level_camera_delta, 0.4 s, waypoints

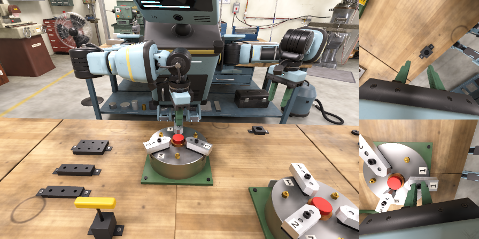R 2 356 548, 0 100 0, -22 0 98, 12. L 374 308 624, 0 100 0, -48 0 88, 44. Base. Camera 480, 1 54 84, 100 -2 0

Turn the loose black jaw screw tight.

R500499499500610499488 L500500500 B500500500
